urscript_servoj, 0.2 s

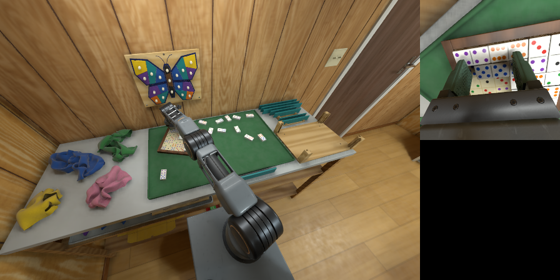R joints -17 74 30 -13 62 44, 733 165 52, 29 -12 -95, -39 -92 -1, 67. Torso joints 484. Base. Camera 16 144 689, 64 -19 -75, -28 -96 0
servoj([-0.2931, 1.2911, 0.5317, -0.2246, 1.0747, 0.7752])
rq_move(74)
set_torso([0.484])
set_base([0.000, 0.000, 0.0000])

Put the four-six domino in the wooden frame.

servoj([-0.2896, 1.2746, 0.5340, -0.2220, 1.0879, 0.7679])
rq_move(63)
set_base([0.000, 0.000, -0.0001])
